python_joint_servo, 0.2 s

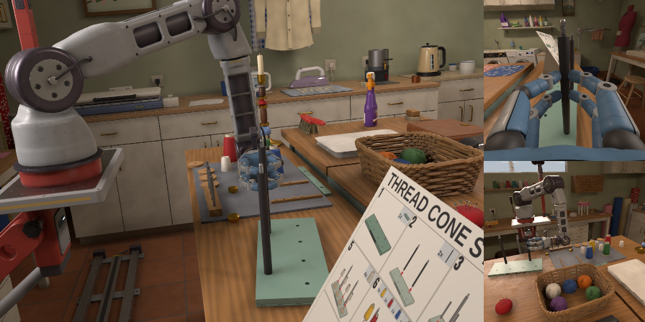R joints -28 69 105 -60 93 -95, 639 -19 151, -4 -100 0, -100 4 -1, 9, tips 18 -12 146, 18 13 146, -18 14 146, -18 -11 147. Torso joints 523. Base. Camera 486 -947 458, 11 96 -27, 99 -14 -8
arm.servo_j([-0.491, 1.201, 1.830, -1.047, 1.630, -1.658])
arm.gripper.move(0.009)
arm.move_thumb(0.018, -0.012, 0.146)
arm.move_index(0.018, 0.013, 0.146)
arm.move_middle(-0.018, 0.014, 0.146)
arm.move_ring(-0.018, -0.011, 0.147)
torso.move(0.523)
base.move(0.000, 0.000, 0.000)

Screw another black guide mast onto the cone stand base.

arm.servo_j([-0.489, 1.201, 1.831, -1.051, 1.626, -1.659])
arm.gripper.move(0.012)
arm.move_thumb(0.018, -0.014, 0.146)
arm.move_index(0.018, 0.015, 0.146)
arm.move_middle(-0.018, 0.015, 0.145)
arm.move_ring(-0.018, -0.014, 0.147)
